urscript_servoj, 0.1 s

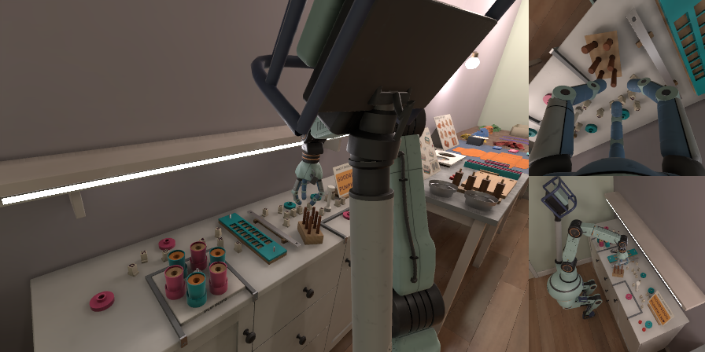R joints 26 1 99 6 68 -49, 394 -170 139, 0 0 -100, 93 36 0, 36, tips 0 -26 147, 22 13 147, -23 13 146. Torso joints 88. Base. Camera -148 510 573, 70 -61 -38, -64 -76 5
servoj([0.4477, 0.0198, 1.7355, 0.1044, 1.1816, -0.8489])
rq_move(191)
set_thumb([0.000, -0.026, 0.147])
set_index([0.022, 0.013, 0.147])
set_middle([-0.023, 0.013, 0.146])
set_torso([0.088])
set_base([0.000, 0.000, 0.0000])

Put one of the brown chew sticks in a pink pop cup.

servoj([0.4662, 0.0230, 1.7332, 0.1056, 1.1810, -0.8671])
rq_move(190)
set_index([0.022, 0.013, 0.146])
set_base([0.000, 0.000, -0.0007])
